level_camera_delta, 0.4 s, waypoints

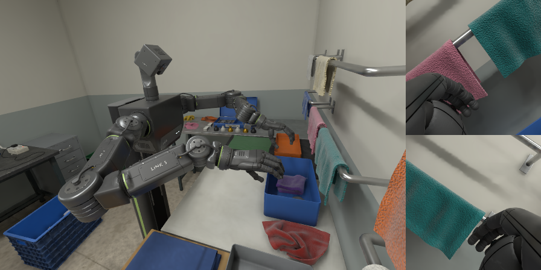R 152 303 426, 63 78 -4, 74 -61 -28, 44, tips 13 11 104, 18 67 105, 3 68 105, -11 68 102, -23 70 92. L 299 351 694, 34 90 -27, -84 42 34, 44, tips 13 -11 105, 18 -67 105, 3 -68 105, -11 -68 102, -23 -70 92. Base. Camera 1447, -4 38 93, 100 9 0

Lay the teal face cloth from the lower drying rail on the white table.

R559416502502502500501t500500500i500500500m500500500r500500500 L484370406485505483501t500500500i500500500m500500500r500500500l500500500 B500500500
